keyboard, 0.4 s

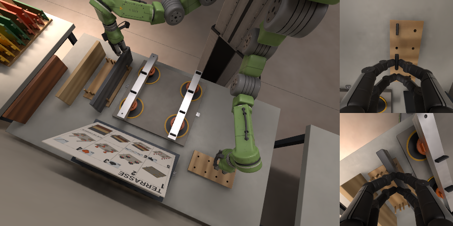R -227 710 596, 3 100 -4, 64 -5 -77, 0, tips 19 -6 146, 18 6 147, -18 6 146, -18 -6 146. L 282 775 32, 0 100 -1, -38 -1 -92, 2, tips 19 9 146, 18 -8 146, -18 -4 146, -18 6 145. Base. Camera 1691, 5 94 33, 100 -6 0

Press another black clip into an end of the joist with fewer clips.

R> d55 f2 s77 k3 q14 l3 index 0 1 1 L> a73 r44 w36 x2
